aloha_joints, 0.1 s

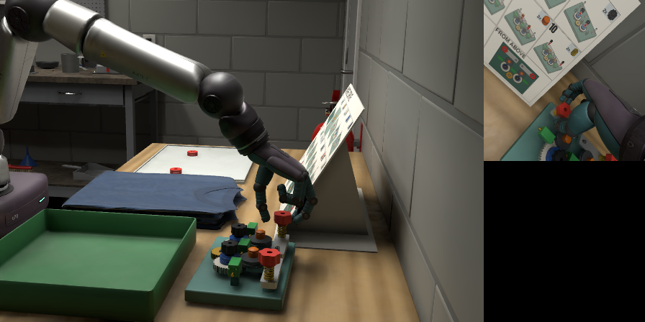R joints 30 43 22 71 1 35 -29, 697 -123 81, -2 -1 -100, 98 19 -2, 38, tips 15 20 124, 24 73 125, 6 74 125, -10 40 64, -22 39 59. Torso joints 566. Base. Camera 733 -1094 412, -11 97 -24, 99 11 2
[0.516, 0.745, 0.390, 1.247, 0.017, 0.619, -0.504, 0.40, 0.015, 0.020, 0.124, 0.024, 0.073, 0.125, 0.006, 0.074, 0.125, -0.010, 0.040, 0.064, -0.022, 0.039, 0.059, 0.566, 0.000, 0.000, 0.000]

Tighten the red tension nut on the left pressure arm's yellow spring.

[0.671, 0.912, 0.647, 1.044, 0.041, 0.909, -1.009, 0.40, 0.015, 0.020, 0.124, 0.024, 0.073, 0.125, 0.006, 0.074, 0.125, -0.010, 0.041, 0.065, -0.022, 0.039, 0.059, 0.566, 0.000, 0.000, 0.000]
